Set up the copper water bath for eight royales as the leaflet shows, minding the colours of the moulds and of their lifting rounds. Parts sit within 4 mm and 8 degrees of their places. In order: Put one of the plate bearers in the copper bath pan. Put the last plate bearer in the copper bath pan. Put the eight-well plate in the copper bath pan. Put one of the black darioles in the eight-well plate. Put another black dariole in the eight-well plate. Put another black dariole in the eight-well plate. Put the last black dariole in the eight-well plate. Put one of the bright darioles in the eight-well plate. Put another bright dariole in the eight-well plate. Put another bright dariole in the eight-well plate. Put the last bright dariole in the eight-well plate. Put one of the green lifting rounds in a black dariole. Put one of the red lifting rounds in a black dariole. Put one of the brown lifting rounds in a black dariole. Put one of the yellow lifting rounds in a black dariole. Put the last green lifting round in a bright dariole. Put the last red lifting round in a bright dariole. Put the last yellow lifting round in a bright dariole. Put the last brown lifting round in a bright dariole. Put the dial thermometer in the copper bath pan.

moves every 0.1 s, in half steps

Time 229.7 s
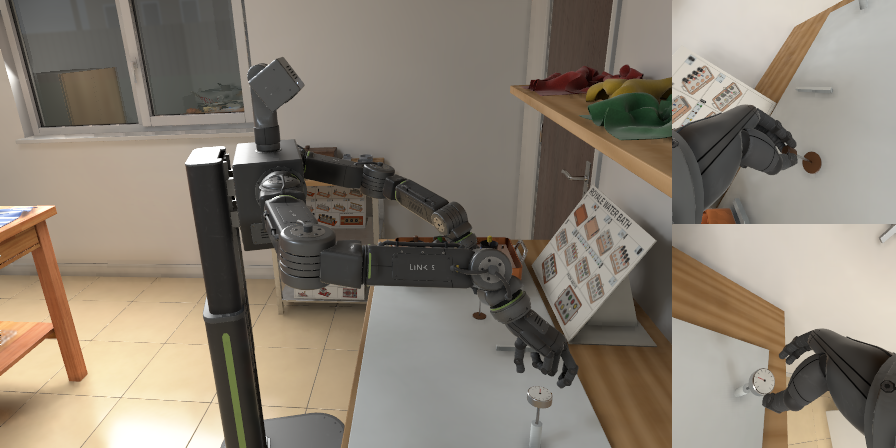C520 R578629426500600500584500445051t512507604i520571606m505572605r492533555l482533550e482578446 L582649536500600499421500562006t513471605i521454605m505451606r492466550l482466545e523594613

L499492502
L499480502
L497466505
L498442518t502491498r500499499
L500424536
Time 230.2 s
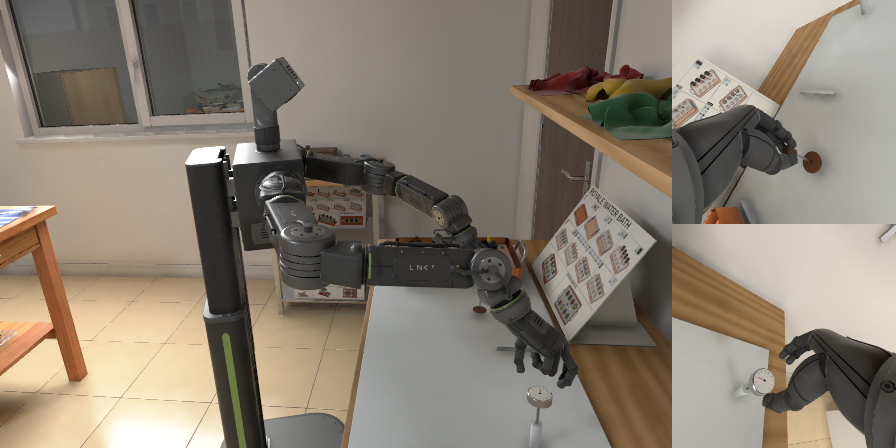C520 R578629426500600500584500445051t512507604i520571606m505572605r492533555l482533550e482578446 L583643537500600499421500562006t513471605i521454606m505451606r492465548l482466544e524592615

L503426570
L507440604502502501500e508468592
L510458628e500474611
L512470639
L512476643
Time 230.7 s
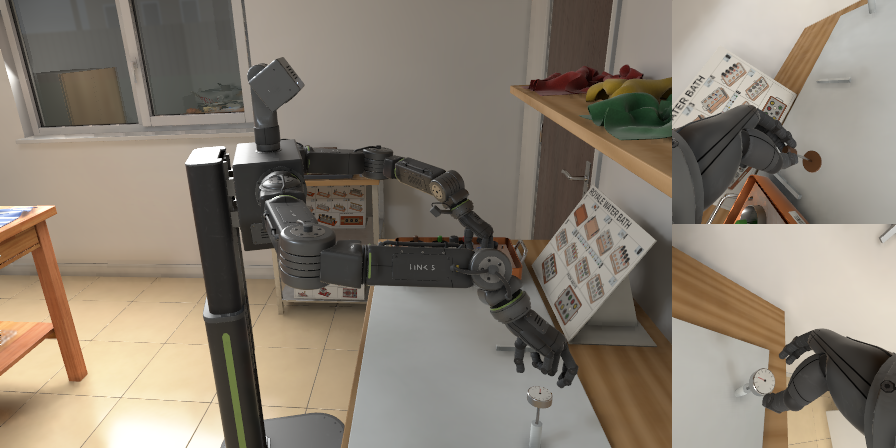C520 R578629426500600500584500445051t512507604i520571606m505572605r492533555l482533550e482578446 L585633558500600500422500562006t513471605i521454606m505451606r492465548l482466544e525586633

L511478645
L511478645
L512480643e468492597
L511482638e469490585
L509488622
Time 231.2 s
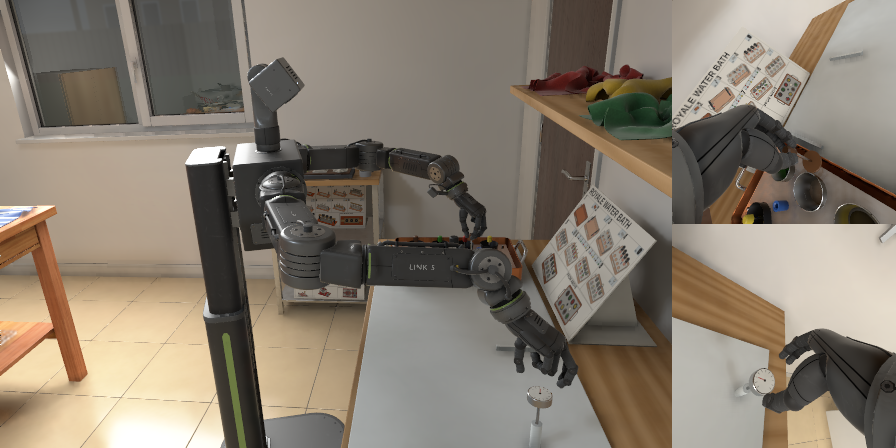C520 R578629426500600500584500445051t512507604i520571606m505572605r492533555l482533550e482578446 L588629586500600500422500562006t513471605i521454606m505451606r492465548l482466544e520585655

L506500591
L502514554
R497498501 L499516526
hold
hold
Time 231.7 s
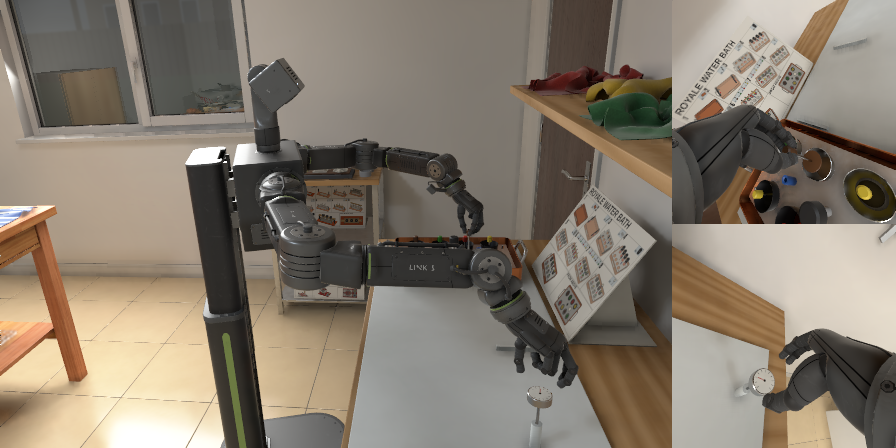C520 R578629426500600500584500445051t512507604i520571606m505572605r492533555l482533550e482579446 L589631595500600500422500562006t513471605i521454606m505451606r492465548l482466544e516586661

hold
hold
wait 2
R496506502 L497512501501498498500t501487496i498507498m500507497
R496518502 L497526501t501486495r499499499l500499499
R496538502 L496552499502498497500i497507497
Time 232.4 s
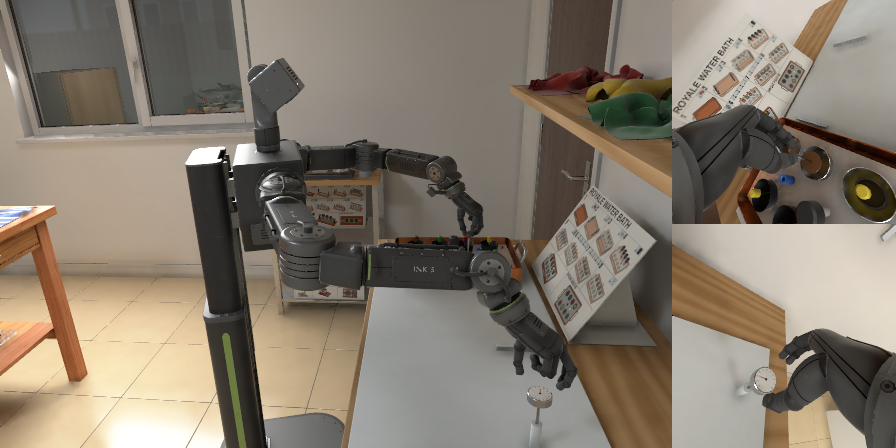C520 R577630426500600500584500445051t512507604i520571606m505572605r492533555l482533550e482579446 L589634595500600501421499562005t513471605i521455606m506451606r491464547l482465543e516586661

R498550503t500504500i500498500m500497500 L497570501
R499550502t500506500i500496500m500495500 L497574501
R499540502i500496500m500495500 L496566502t501490496i499505498m499506497
R496524502t500505500i500496500m500495500 L496546502t500497499i500502499m500502499
R496510502t500504500i500495500m500495500 L496528502t500501500i501500500m500499500
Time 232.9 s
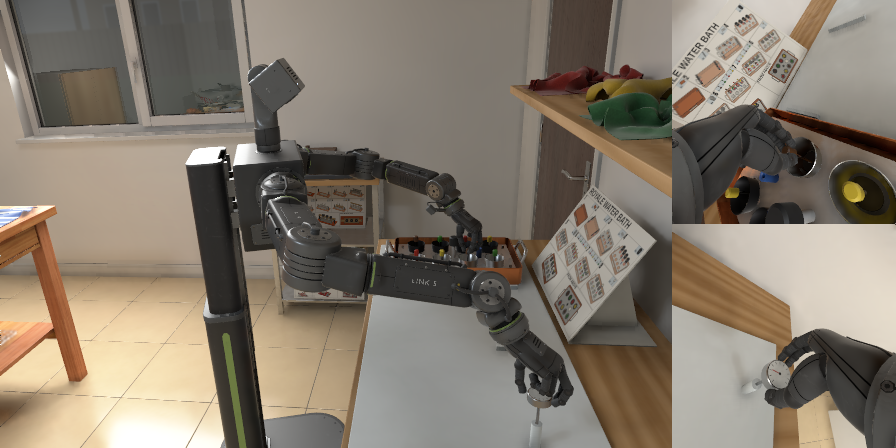C520 R578639426500600500584500445039t513514604i519566606m505565605r492533555l482533550e484580446 L589646595501600501421500561007t513472605i520454605m506451606r491464547l482465543e516593660

Rt500504500i500495500m500495500 Lt500501500i500499500m500498500
Rt500504500i500495500m500495500 Lt500501500i500498500m500498500
Rt500499500i500499500m500499500 Lt500502500i500497500m500498500
Rt500505499i500497499m500498499 L499498502t500505500i500492500m500495500r500501501l500501501
Rt501510499i500495499m500497499r500500498l500500498 L499486502t500508500i499489500m500492500r500500503l500500502
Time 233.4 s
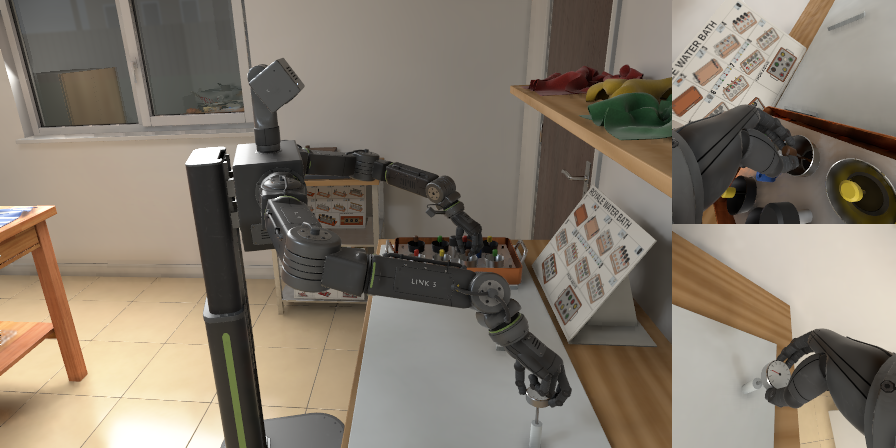C520 R578639426500600500584500445035t513515604i520563605m505562605r492533555l482533550e484580446 L589648595501600501421500561016t513476605i521448605m506446606r491465548l481465544e516594660

Rt501513498i500494499m500495499 L498470503t500505500r500500504l500501503e504478501
R498494503m500495499r500500497l501500498 L494442515m500497500r500501503l501502505
R499490502t501512498i499492499m500493498l501500498 L492424533i500499500r501502504
R498478503r500500498 L487426569l500500502
R498464503r500500498l500500498 L482444606497500501500r500501503l500500502
